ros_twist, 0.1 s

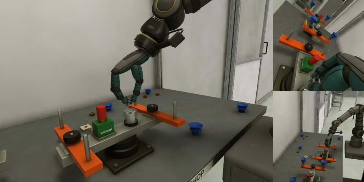R 353 296 143, 0 -1 -100, 54 84 0, 9, tips 13 27 104, 18 49 105, 3 49 105. Base. Camera 58 506 247, 76 -61 -23, -63 -77 -6

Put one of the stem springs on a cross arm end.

twist: {linear: {x: -0.104, y: 0.221, z: 0.040}, angular: {x: 0.00, y: -0.04, z: 0.15}}
gripper: {position: 0.000}
thumb: {thumb_x: 0.000, thumb_y: 0.000, thumb_z: 0.000}
index: {index_x: 0.000, index_y: 0.000, index_z: 0.000}
middle: {middle_x: 0.000, middle_y: 0.000, middle_z: 0.000}
cmd_vel: {linear: {x: 0.000, y: 0.000}, angular: {z: 0.00}}
